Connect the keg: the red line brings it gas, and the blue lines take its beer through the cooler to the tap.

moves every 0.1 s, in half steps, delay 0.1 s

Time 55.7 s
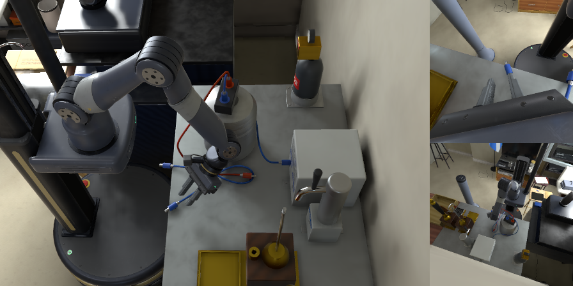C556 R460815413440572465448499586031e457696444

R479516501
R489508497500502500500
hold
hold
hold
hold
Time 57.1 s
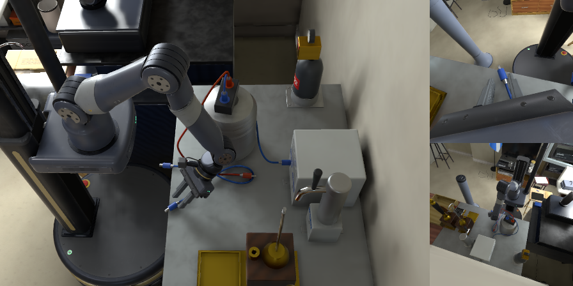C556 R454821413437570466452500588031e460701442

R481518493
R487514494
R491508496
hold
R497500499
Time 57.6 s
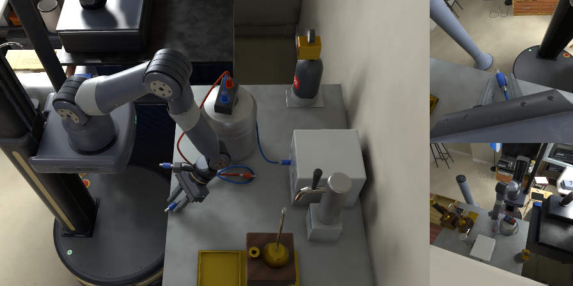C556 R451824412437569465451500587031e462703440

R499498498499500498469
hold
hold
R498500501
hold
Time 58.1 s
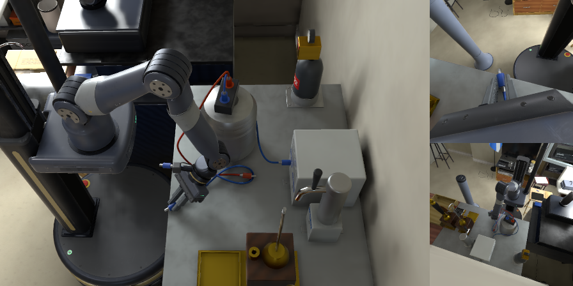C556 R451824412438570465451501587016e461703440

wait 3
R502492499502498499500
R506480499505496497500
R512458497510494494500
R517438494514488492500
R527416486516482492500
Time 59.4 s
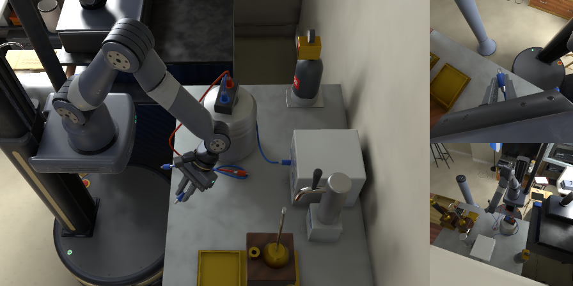C556 R462794405452581467429487569016e440681443

R539404426518460522500
R533406418518458524500
R525414411516458525500
R514420406513458525500
R505430398509456525500
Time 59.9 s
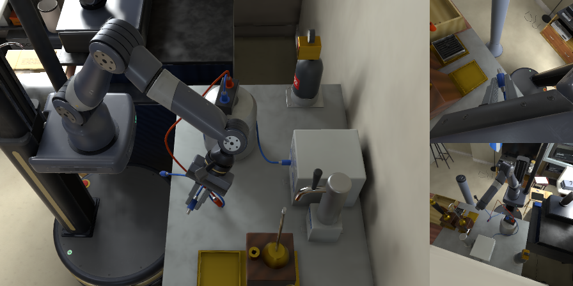C556 R472769384451579463414463535016e436679439

R497438389504452526500
R487452385498448523500
R483466386491444520500
R485486401488438515500
R492504420486434508500
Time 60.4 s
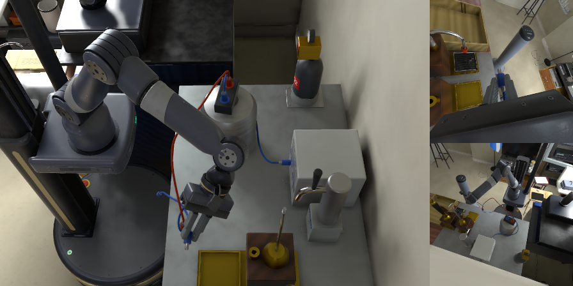C556 R471754354456569442418443495016e433680432

R505524447488428503500
R517542482494428499500
R527558521503430493500
R533570553510430489500
R535576582518434487500
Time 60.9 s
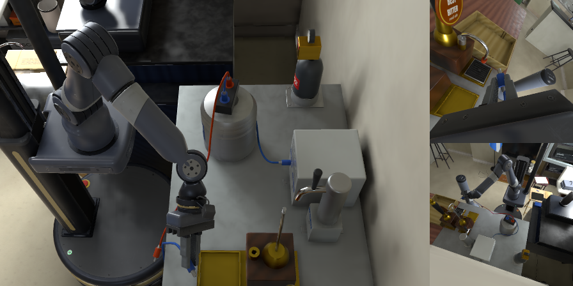C556 R473762343499563422436440452016e423674433

R536578603524442485500
R535576617530446484500
R532572624534450483500
R539568627536456482500
R548566626539460483500
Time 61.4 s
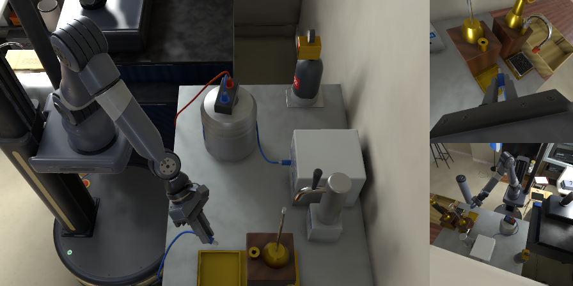C556 R483781369545573449466462414016e418672435

R562562610537464484500
R578560591534468483500
R596560563527476486500
R609560538521484489500
R616558515514490492500
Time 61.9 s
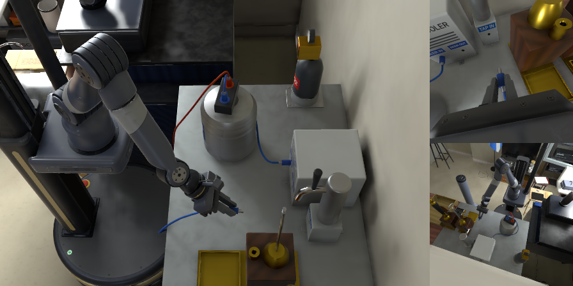C556 R502798395566574489492493401016e431681428

R619558501507494493500
R612552494504498495500
R601544491502500496500
R583534493501502497500
R561522492
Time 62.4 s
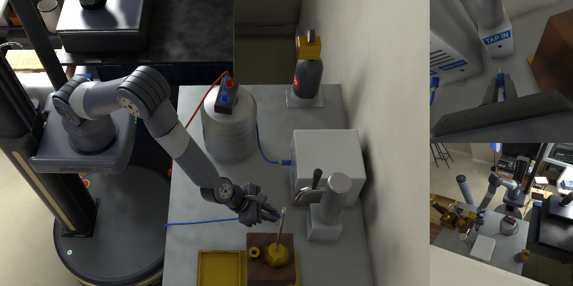C556 R532812395570571498498500400016e451700422

R535508495
R518502498
R507498500
R502498499499500498500
hold
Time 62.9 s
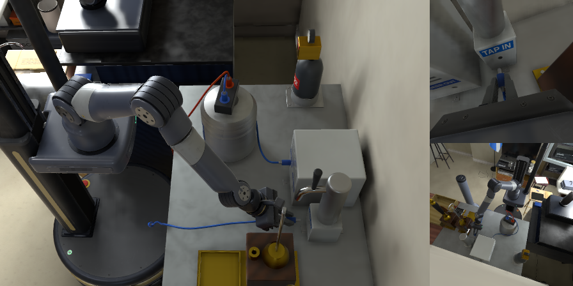C556 R542816394570571497497500400016e456707422

hold
hold
hold
hold
hold
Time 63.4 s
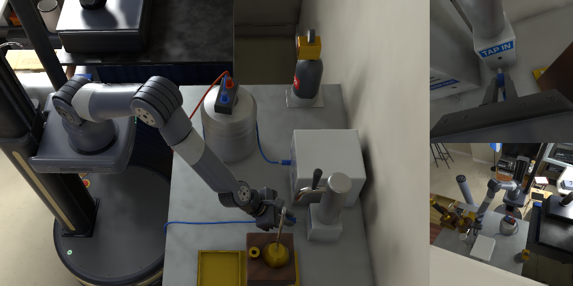C556 R542816394571571497497499400016e456707422

hold
hold
hold
hold
hold
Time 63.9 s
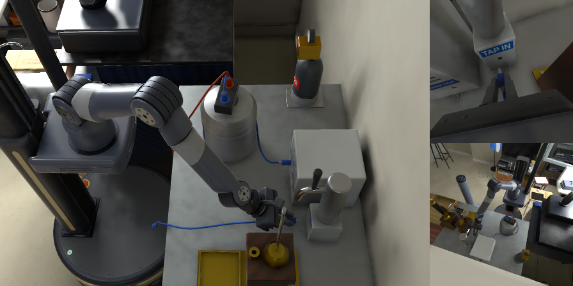C556 R542816394571571497497499400016e456707422

hold
hold
hold
hold
hold
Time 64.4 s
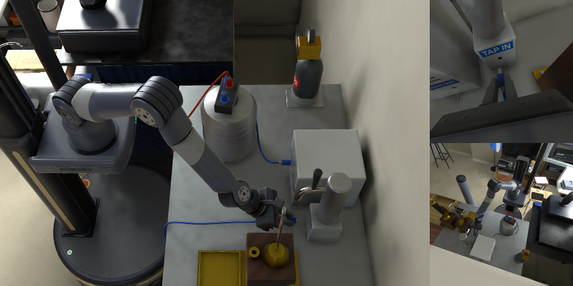C556 R542816394571571497497499400016e456707422

hold
hold
hold
hold
hold
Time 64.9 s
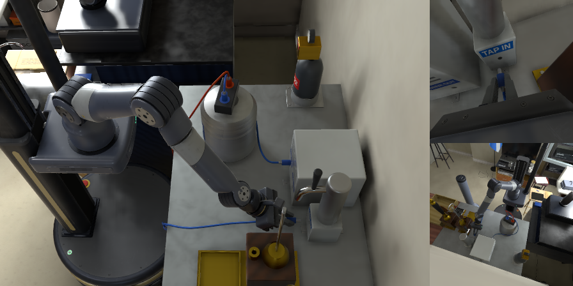C556 R542816394571571497497499400016e456707422

hold
hold
hold
hold
hold
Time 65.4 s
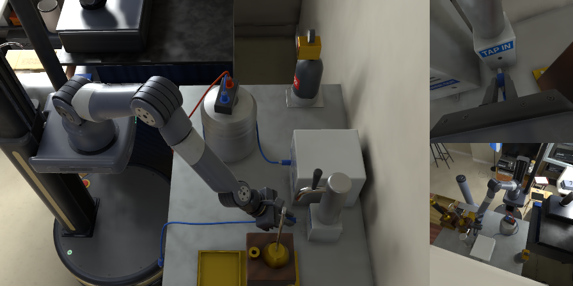C556 R542816394571571497497499400016e456707422

hold
hold
hold
hold
hold
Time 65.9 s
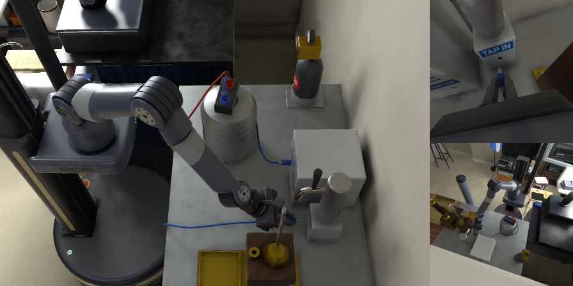C556 R542816394571571497497499400016e456707422

hold
hold
hold
hold
hold
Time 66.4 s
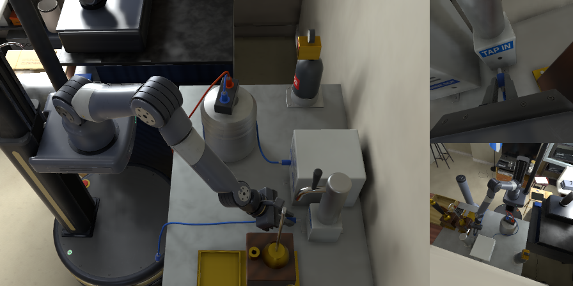C556 R542816394571571497497499400016e456707422

hold
hold
hold
hold
hold
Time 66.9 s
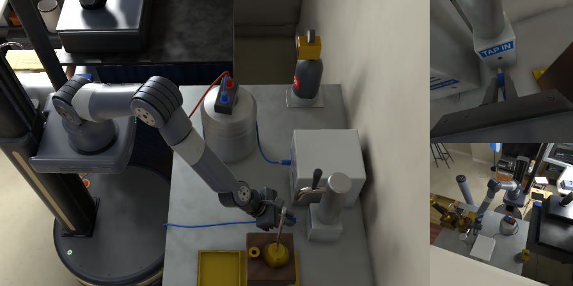C556 R542816394571571497497499400016e456707422

hold
hold
hold
hold
hold
